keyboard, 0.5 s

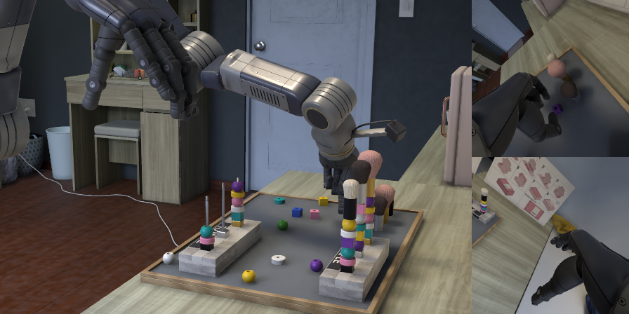R -102 100 703, 0 100 0, 92 0 -38, 96, tips 15 -12 123, 21 106 124, 4 106 125, -13 107 122, -28 104 102. L 204 358 1149, 0 100 0, -38 0 -92, 16, tips 17 -25 106, 17 -68 108, 7 -44 74, -10 -40 66, -21 -39 59. Base. Camera 1198, 0 22 98, 100 -1 0

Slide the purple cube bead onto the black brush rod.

L> a1 f30 w1
